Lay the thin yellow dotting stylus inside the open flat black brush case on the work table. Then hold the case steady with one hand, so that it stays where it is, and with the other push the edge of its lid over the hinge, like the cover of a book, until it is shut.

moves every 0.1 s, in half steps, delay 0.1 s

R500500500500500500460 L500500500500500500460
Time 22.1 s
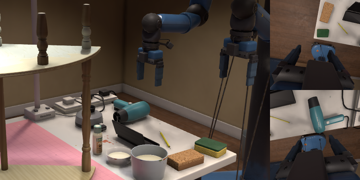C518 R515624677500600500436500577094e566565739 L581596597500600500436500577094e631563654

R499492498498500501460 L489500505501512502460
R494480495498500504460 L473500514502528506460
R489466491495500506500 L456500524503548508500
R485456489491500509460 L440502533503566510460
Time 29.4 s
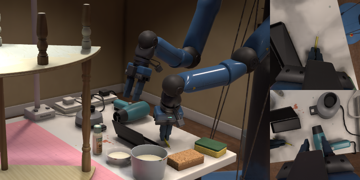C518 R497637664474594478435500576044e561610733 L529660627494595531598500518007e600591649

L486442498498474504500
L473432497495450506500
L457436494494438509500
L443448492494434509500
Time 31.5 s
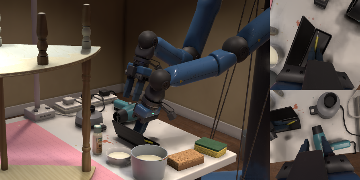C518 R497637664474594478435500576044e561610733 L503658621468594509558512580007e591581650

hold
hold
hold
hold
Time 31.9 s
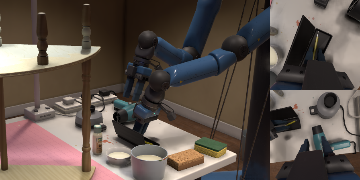C518 R497637664474594478435500576044e561610733 L503659621469594509558512580018e590581650

R509504481 L500480500
R518510463 L502456499498500501483
R523518447 L508438487493506507500
R527526434 L510430473488514514500
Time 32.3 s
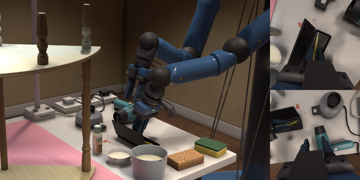C518 R499638660474594478435500576044e561610731 L503654621468594508558513580018e592584651

R528532429 L506430454483518517500
R525540431 L495440437479522519500
R520548435498500501500 L480468423476524522500
R514552444 L470490416478522521500
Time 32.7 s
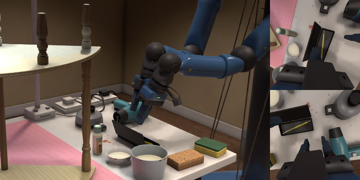C518 R505645645474594478435500576044e562606724 L504639611457590502566530569000e598590650

R504544460 L481500445486512512500
R498532477
R499516491 L500498500498500501500
hold
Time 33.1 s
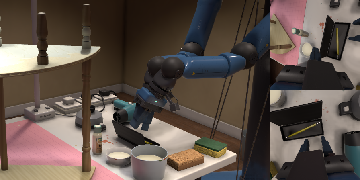C518 R506655635474594478436500576044e561602718 L500638599448586497569543558000e597586645

R501500502500500500500
hold
R500500500
R500500500 L500502500
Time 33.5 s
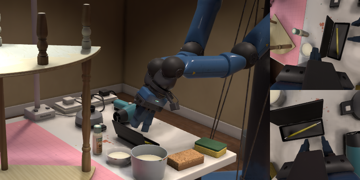C518 R506656635474594478435500576044e561602717 L500638600448585497569544558000e597586645

R497508500 L496510498
R496516498 L492520496
R495516496 L492524496
R498510497 L495520496
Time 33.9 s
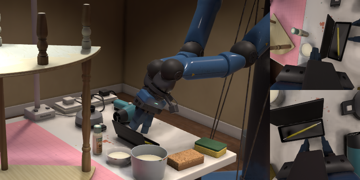C518 R506658635474594478435500576044e561601717 L499641599448586497569544558000e596584644

R499504498 L505512504
L516504513502500499500
L524500520505500494500
L528496522507500490500
